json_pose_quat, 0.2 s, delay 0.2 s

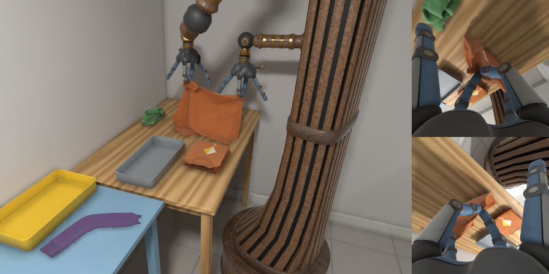R 354 -92 1034, 0 1 -100, -26 97 1, 0, tips 0 -10 174, 129 0 171, 0 8 173, -125 0 173. L 639 11 1077, -1 0 -100, 34 -94 -1, 1, tips 0 11 176, 129 0 171, -1 -9 174, -116 0 177. Base. Camera -452 1206 1580, 55 -69 -47, -77 -63 2
{"right": {"position": [0.354, -0.092, 1.034], "rotation": [0.002, -0.130, 0.991, 0.003], "gripper": 0.000, "thumb": [0.000, -0.010, 0.174], "index": [0.129, 0.000, 0.171], "middle": [0.000, 0.008, 0.173], "ring": [-0.125, 0.000, 0.173]}, "left": {"position": [0.639, 0.011, 1.077], "rotation": [0.002, -0.985, -0.173, 0.004], "gripper": 0.001, "thumb": [0.000, 0.011, 0.176], "index": [0.129, 0.000, 0.171], "middle": [-0.001, -0.009, 0.174], "ring": [-0.116, 0.000, 0.177]}, "base": [0.000, 0.000, 0.000]}

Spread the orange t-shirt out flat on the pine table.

{"right": {"position": [0.364, -0.123, 1.005], "rotation": [0.003, -0.130, 0.992, 0.001], "thumb": [0.000, 0.005, 0.163], "index": [0.130, 0.000, 0.170], "middle": [0.000, -0.016, 0.155]}, "left": {"position": [0.650, -0.019, 1.048], "rotation": [-0.001, -0.985, -0.173, 0.001], "gripper": 0.000, "thumb": [0.000, 0.005, 0.172], "middle": [0.000, -0.002, 0.169], "ring": [-0.117, 0.000, 0.177]}}
